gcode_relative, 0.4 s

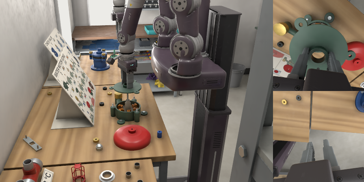R 282 -406 1163, 0 -1 -100, 27 -96 1, 23. L 278 15 1027, 0 1 -100, -38 92 1, 43. Base. Camera 367 1178 1545, -10 -90 -43, -99 12 -1

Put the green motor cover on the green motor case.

T1 G91 G1 X0.3 Y0.0 Z-0.1
T2 G91 G1 X-0.7 Y-1.3 Z-33.6 A0.0 B0.0 C0.0 S32.9
